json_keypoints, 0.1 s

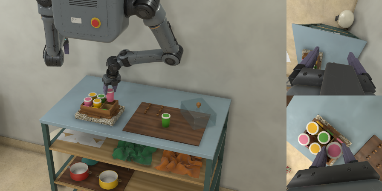R 253 49 162, 20 24 -95, 76 -65 0, 48. L 386 417 278, 1 -1 -100, 100 3 1, 94. Base. Camera -1598 -791 1288, 82 28 -50, 32 -95 0
{"right": {"points": [228.8, 19.7, 276.4, 226.8, 70.7, 162.5, 278.8, 26.5, 162.3]}, "left": {"points": [385.1, 417.7, 397.5, 442.7, 418.7, 277.9, 328.8, 414.9, 277.2]}, "base": [0.0, 0.0, 0.000]}

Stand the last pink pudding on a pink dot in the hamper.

{"right": {"points": [228.8, 19.3, 271.5, 227.8, 69.8, 157.7, 278.2, 26.8, 157.5]}, "left": {"points": [385.2, 417.4, 397.6, 442.9, 418.2, 277.9, 329.0, 414.4, 277.3]}, "base": [0.0, 0.2, 0.000]}
